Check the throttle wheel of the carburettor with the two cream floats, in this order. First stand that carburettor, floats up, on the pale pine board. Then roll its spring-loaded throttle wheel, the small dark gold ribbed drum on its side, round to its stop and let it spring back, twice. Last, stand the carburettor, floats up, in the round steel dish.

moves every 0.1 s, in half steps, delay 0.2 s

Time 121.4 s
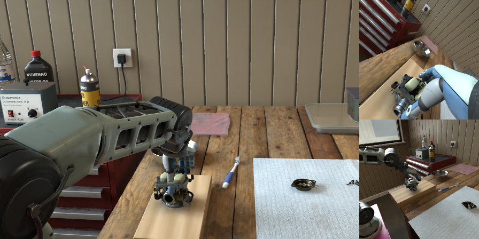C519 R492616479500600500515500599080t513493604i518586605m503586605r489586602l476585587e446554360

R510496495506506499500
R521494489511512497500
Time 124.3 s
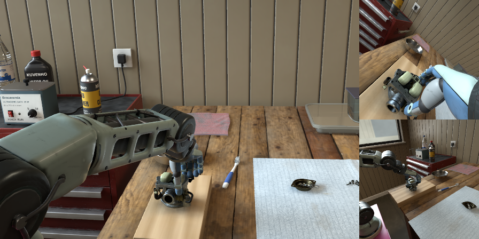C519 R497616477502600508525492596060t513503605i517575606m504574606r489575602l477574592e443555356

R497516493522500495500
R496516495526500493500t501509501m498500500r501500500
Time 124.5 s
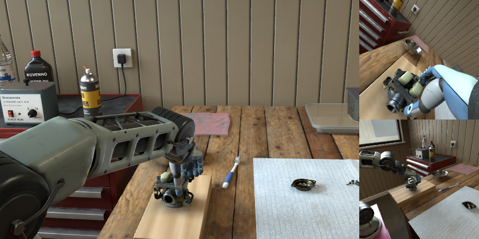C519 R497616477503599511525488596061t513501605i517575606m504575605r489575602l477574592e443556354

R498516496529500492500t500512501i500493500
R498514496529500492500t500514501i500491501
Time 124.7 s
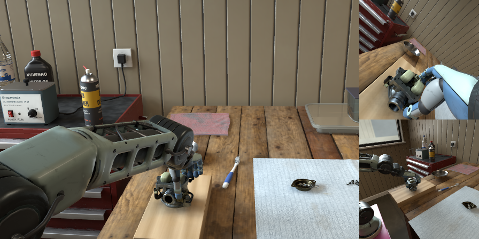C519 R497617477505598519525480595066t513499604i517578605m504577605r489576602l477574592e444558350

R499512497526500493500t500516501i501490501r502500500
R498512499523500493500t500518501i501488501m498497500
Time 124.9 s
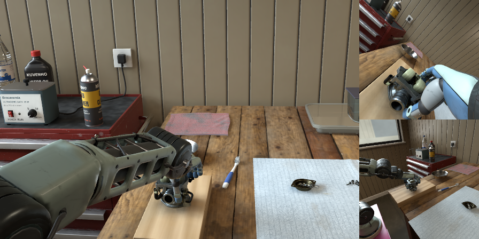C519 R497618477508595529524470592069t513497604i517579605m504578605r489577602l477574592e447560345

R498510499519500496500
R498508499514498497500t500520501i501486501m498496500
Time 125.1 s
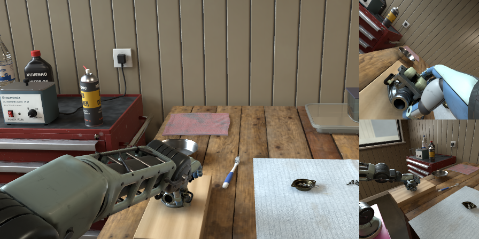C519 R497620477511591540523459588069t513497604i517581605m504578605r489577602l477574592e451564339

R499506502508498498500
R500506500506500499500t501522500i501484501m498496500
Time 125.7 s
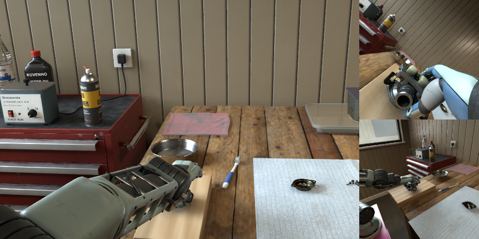C519 R497620477513587548522451584068t513499604i517581604m504578605r490578602l477574592e455567336

R499496502t500499500i500499500m500501500r500501500
R498494499t500499500i500502500m500502500r500502500l500502500
R498496499t500499500i500503500m500503500r500504500l500503499
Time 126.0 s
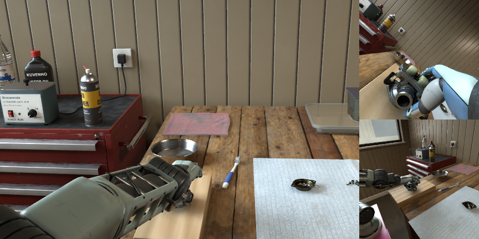C519 R497620477512587548522451584068t513499604i517581604m504577605r489577602l477574592e455567336

Rt500498500i500504500m499504500r500505500l500503499
Rt500496500i500505500m499508500r501506500l500508497
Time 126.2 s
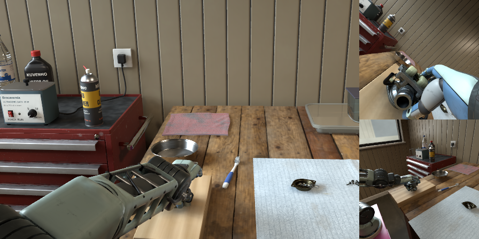C519 R497620477512587548522451584072t513496604i517583604m505578605r489579602l477575592e455567336

Ri500502501m498508500r501507500l500508496
Rt500499501i500499501m498506500r501506500l500507497
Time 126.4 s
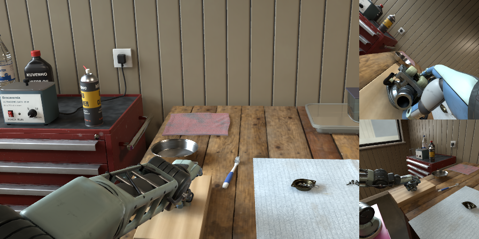C519 R497620477512587548522451584075t513495604i517585604m505580605r489581602l477576591e455567336

Rm499501500r500502500
Rm500499500r500499500
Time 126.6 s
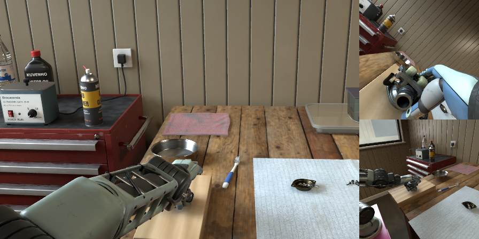C519 R497620477513587548522450584081t513492604i517588605m504587605r490586602l477582589e455567336

Rm500498500
Rt500503501m500499500r500497500l500498501
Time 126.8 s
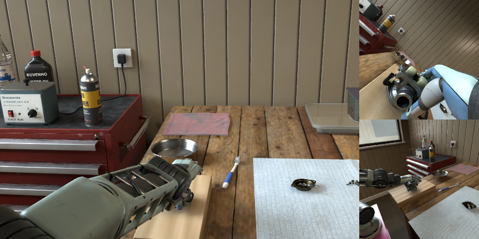C519 R497620477513587548521450584081t513491604i517586605m503588605r490588602l477584588e455567336

R498498499494500501500t500508502i500497501m500498500r500495500l500497502
R498496499489500503500
R499496497483502504500t500507501i500495501m500497500r500496500l500497501
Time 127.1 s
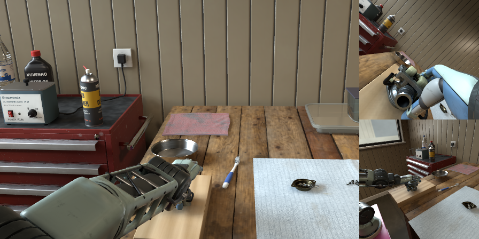C519 R497620477512587548522451584081t513493604i517586605m503586605r490585602l477584588e454566337

R499498497482502505500t500508501i500495501m500496500r500499500
R500496500480500506500t500506501r500499500
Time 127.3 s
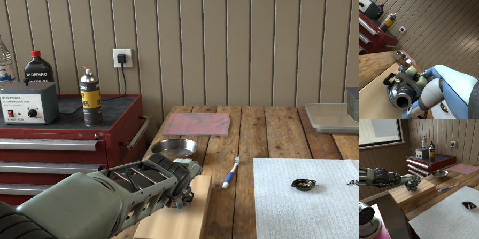C519 R497620477512589545522454586077t513496605i517586605m503586605r490583602l477582589e453565338

R500490500474500507500t500503501r500499500l500501500
R499486502470500507500t499501501i500497501m500498501
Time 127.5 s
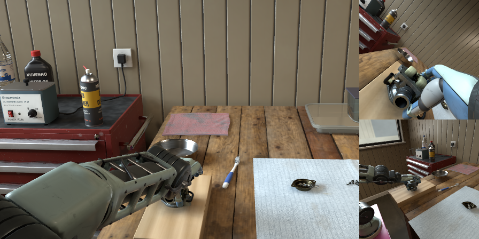C519 R497620477510592538523460589075t513498605i517585605m503585605r489582602l477579590e450563341

R501486503470500507500t499500500
R500486504474500507500t499499499i501499500
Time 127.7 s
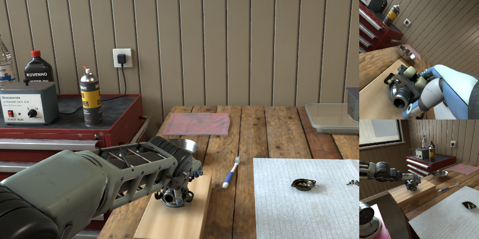C519 R497619477508595530524469592074t513498605i517584605m504584605r489581602l477578591e447560345

R500486504480500506500
R498490503488500504500t500498500i500502500m500502500r500505500l499506497
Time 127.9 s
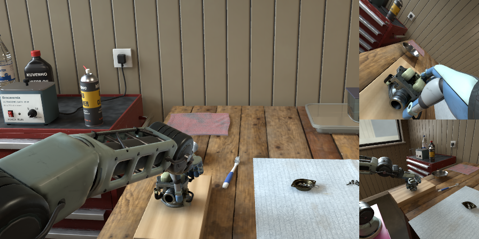C519 R497617477505599516525483595073t512498606i517583606m504584606r489581602l477579590e444556353

R497494501494500501500t501496499i500503499
R498496499
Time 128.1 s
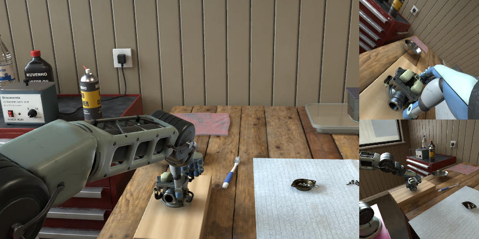C519 R497616477503600510525490596074t512497605i518583606m504583606r489581602l477580590e443555356

hold
Rt500499500i500501500
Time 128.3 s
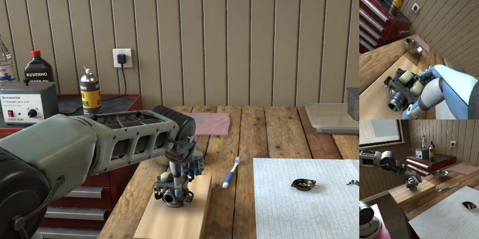C519 R497616477502600508525492596078t513495605i518585605m504585606r489585602l476585587e443555356

Rl501500500
hold
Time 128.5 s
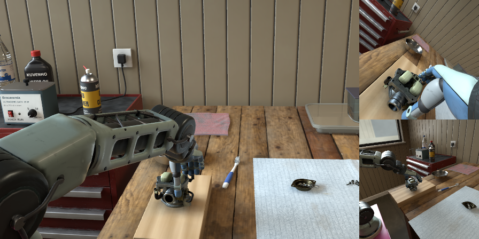C519 R497616477502600508525492596079t513493604i518585605m504585606r489586602l476585587e443555356

hold
Rt500505500i500495500m500497499r500496500
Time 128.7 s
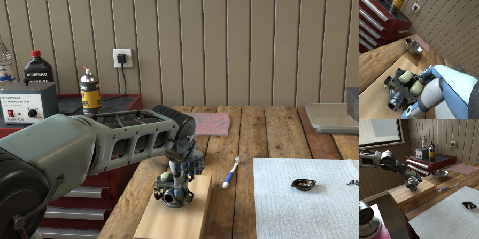C519 R497616477502600508525492596080t513493604i518586605m504585606r489586602l476586587e443555356

Rt500512500i500487500m500489499r500488500l500493503
Rt500511500i500488500m500489500r500488500
Rt500501500i500501500m500500501r500496500l500494503
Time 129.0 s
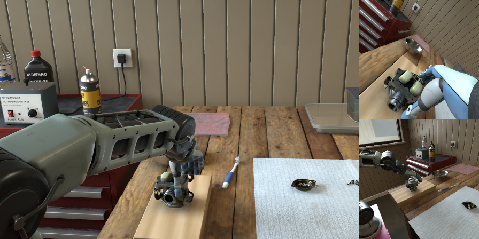C519 R497616477502600508525492596077t513495605i518584605m504584605r489585602l477585587e443555356

Rt500508501i500500501m500502500
Rt500517501i500494501m500499500
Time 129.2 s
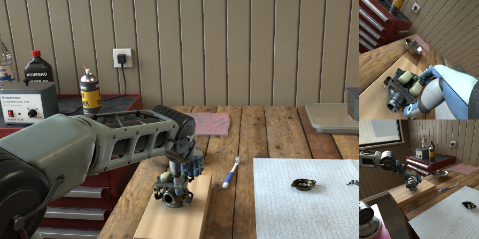C519 R497616477502600508525491596063t513501605i517576605m504577605r489576602l477580589e443555356

Rt500514501i500494501r501498500
Rt500507500i500496500m500496500l500499501
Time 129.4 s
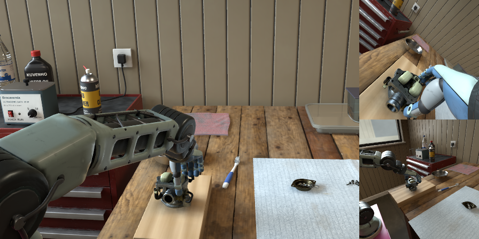C519 R497616477502600508525492596064t513502605i517578606m504579605r489577602l477578591e443555356

Rt501505500l500498501
Rm499497500
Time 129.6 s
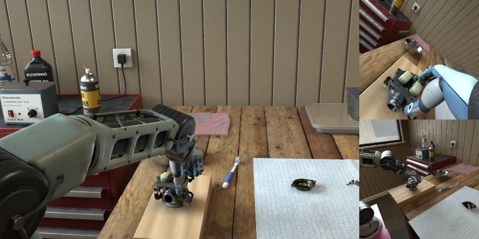C519 R497616477502600508525492596062t513504605i517577606m504579605r489577602l477577591e443555356

Rt501508500
R498500499t501510500i500496500m499497500l500499500
R498502499504502498500
R497504498508502498500t501512500i500494500m500495500r500498500l500499500
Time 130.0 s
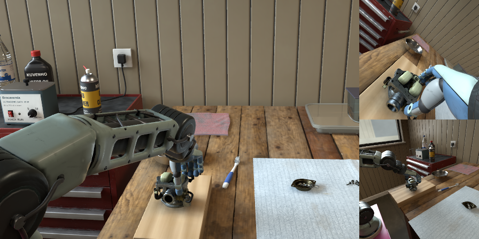C519 R497616477502600508525492596062t513503605i517577606m504578605r489576602l477576592e443555357

R498508496514502497500t501509500i500496500m500496500
R496512495519500496500t502507500i500498500m499498499r500499500
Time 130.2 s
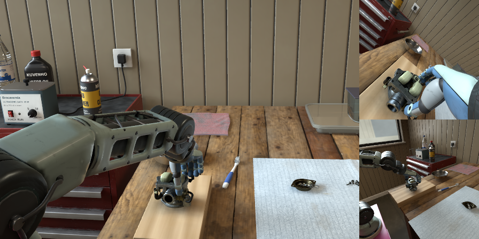C519 R497616477503600509526490596062t512502605i517576606m504578605r489576602l477575592e443555356

R496514495524500492500
R498514496529500492500
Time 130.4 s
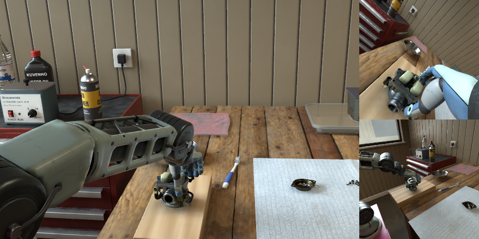C519 R497616477504599515526485595065t512500604i517577605m504578606r489575602l477574592e443556354

R498514496529500492500t501513501i500494501m499497500r501500500
R498514496526500493500t501515501i501492501
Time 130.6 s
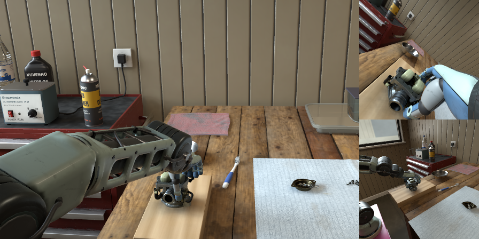C519 R497618477507597524525475594069t513498604i517580605m504579605r489575602l477574592e444558350

R498512499523500493500t501516501i501489501
R497510501522498495500t501517501i501487502
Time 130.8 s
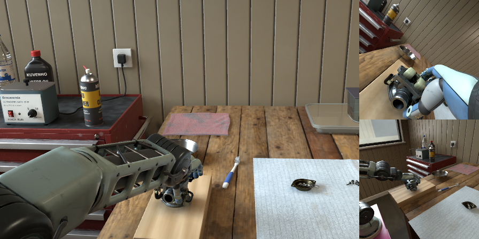C519 R497619477510593536524463590070t513498604i517582605m504579605r489576602l477574592e448562342

R497508501517498496500t501518501m498496501
R500506500512500496500t501519500i500485501
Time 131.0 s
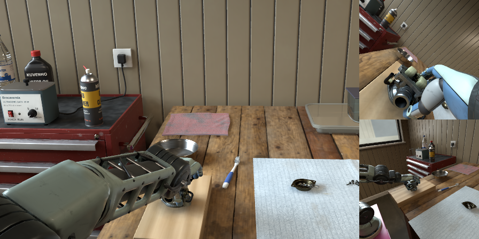C519 R497620477512590543523456587069t513499604i517582605m504579605r489575602l477574592e452564339

Rt501520500i500483501m498495500
hold
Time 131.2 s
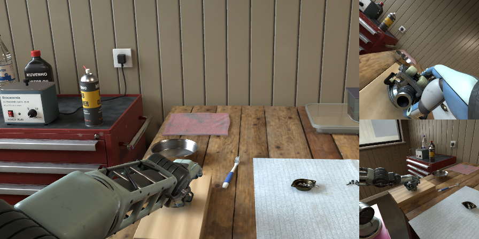C519 R497620477512588546522452585069t513499604i517583605m504579605r489575602l477574592e453565338

Rt501522500i501482501m498495500r500499500
Rt501523499
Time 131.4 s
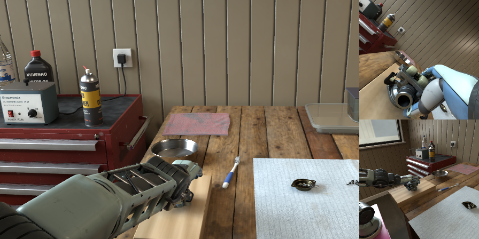C519 R497620477513587547522451584068t513500604i517582604m504578605r489574602l477574592e454566337

Rt501518500i501486501m499496500
R498498499t500506501i500495501m500499500
R498494499t500499500i500501500m500501500r500502500l500501500
R500494500t500498500i500502500m500502500r500503500
Rt500498500i500503500m500504500r500505500l500502499
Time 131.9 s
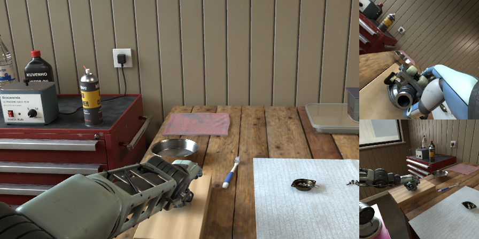C519 R497620477513587547522451584070t513498604i517583604m505579605r489574602l477575592e454566337

Rt500497500i500503500m499505500r500506500l500504498
Rt500495500i500503500m499507500r501509499l500510496
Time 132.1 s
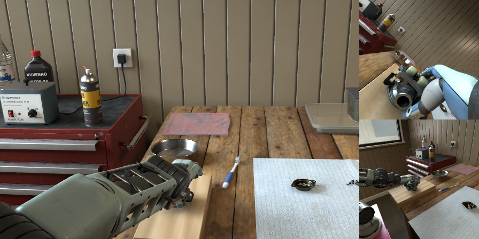C519 R497620477513587547522451584074t513497604i517585604m505580605r489576602l477575591e454566337

Rt500497500i500500501m498506499r501510499
Rm498505499r501509499
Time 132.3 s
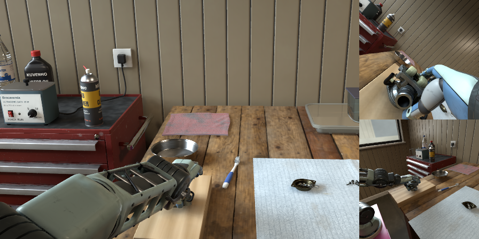C519 R497620477513587547522451584080t513494604i517588604m505584606r489581602l477580589e454566337

Ri501498501m498502500
Rm500499500r500499500
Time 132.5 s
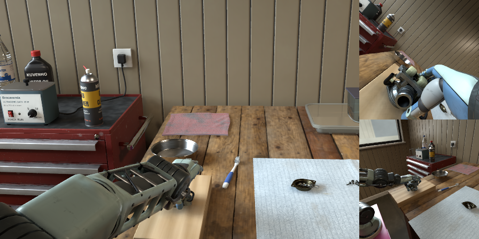C519 R497620477513587548522451584081t513492604i517588605m504587605r490586602l477585588e454566337

Ri500499500m500498500r500497501
R498498499493500503500
R498496499485500505500i500499500m500499500
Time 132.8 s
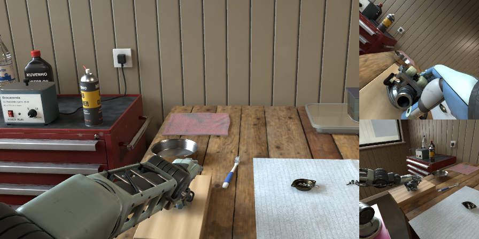C519 R497620477513587548522451584081t513493604i518587605m503587605r490588601l477585587e454566337

R499496497482500505500m500498500
R499496497481500504500
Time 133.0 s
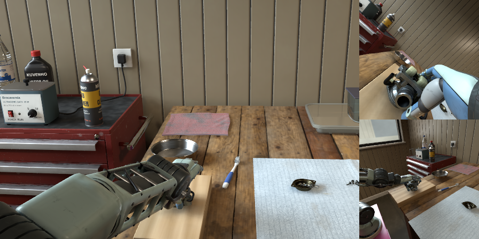C519 R497620477512589544523454586081t513493604i517586605m503587605r490586602l477585587e452564339

R498494499477502507500m500498501
R499488502471502508500i500498501
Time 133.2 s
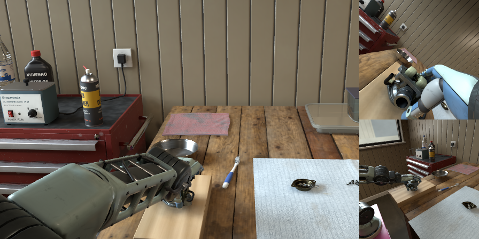C519 R497619477510591540524459588081t513493604i517586605m503587605r490586602l477585587e451563340

R499486502471500508500m500498501
R500484504474500507500
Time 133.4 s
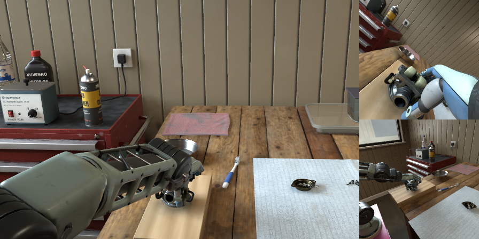C519 R497619477508595529525470592081t513493604i517587605m503586605r490586602l477585587e445559347

R500480504477500507500m500499500
R496476507481498504500m500500499
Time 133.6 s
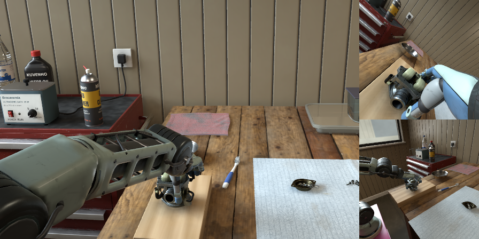C519 R497618477506598521526478594081t513493604i517586605m503586606r490586602l477585587e444558350

R494476510485492502500
R488478511489486503500i500501500m500501500
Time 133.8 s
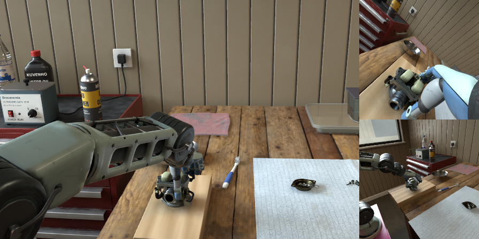C519 R497615477503599510526489596079t513493604i517585606m503585606r490586602l477585587e442555356

R482488510491484504500
R480498506492486502500
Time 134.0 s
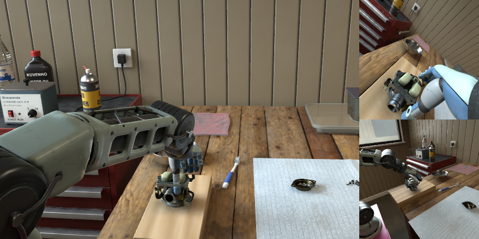C519 R496613478502600505522495597080t513493604i517585606m503585605r490586602l477585587e444554359

R483506504494492501500
R493514500
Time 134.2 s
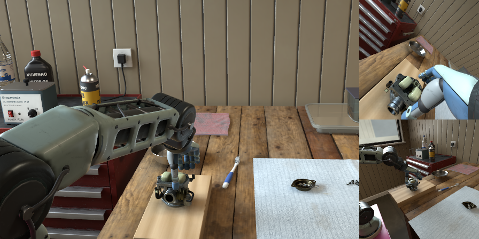C519 R494612479500600502516498599080t513493604i517585606m503586605r490586602l477585587e445554360

R496512500
hold
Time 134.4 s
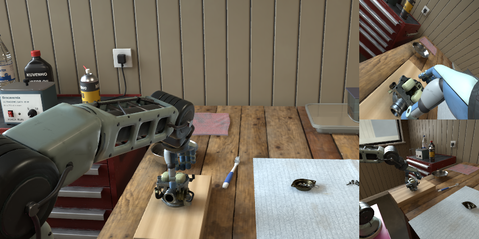C519 R492613480500600500514500599080t513493604i517585606m503586605r490586602l477585587e445554360

hold
hold
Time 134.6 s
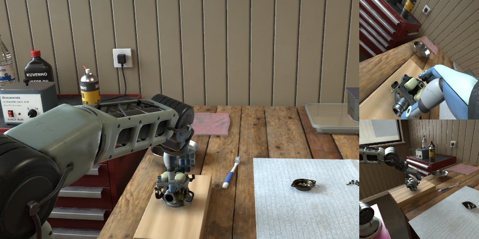C519 R492615480500600500514500599080t513493604i517585606m503586605r490586602l477585587e445554361

hold
R500500500t500510501i500494500m500492500r500492500l500494503
R502500501500502500500t500514501i500491500m500488500r500489500l500490504
Rt500512500m500489500r500489500l500490504
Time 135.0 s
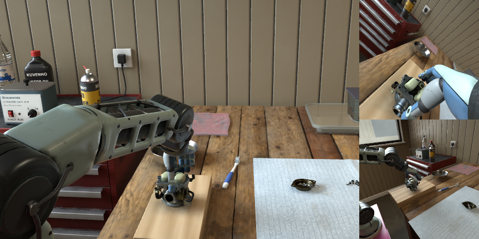C519 R492615480500600500514500599080t513493604i517585606m503586605r490586602l477585587e445554361

Rt500507499i500496498m500495500r500496500l500496501
Rt499499500i500498499m500500499r500498500l500497501
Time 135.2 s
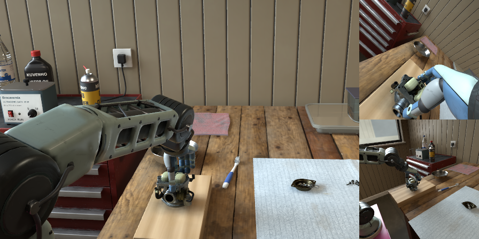C519 R493615480500600500515500599065t513501605i517578607m503578605r490579602l477579590e445554361

Rt500509500i500501500m500497499l500501500
Rt500520499i500496501m500494500
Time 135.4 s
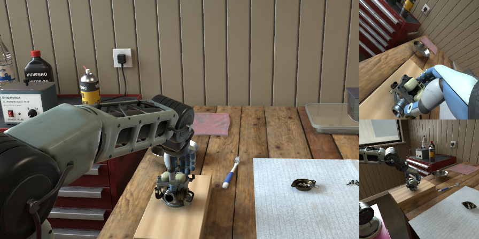C519 R493615480500600500515500599060t513504605i517575606m503577606r490574602l477575592e445554361

Rt501528497i500491501m500491500
R498496499i500490501m500490500
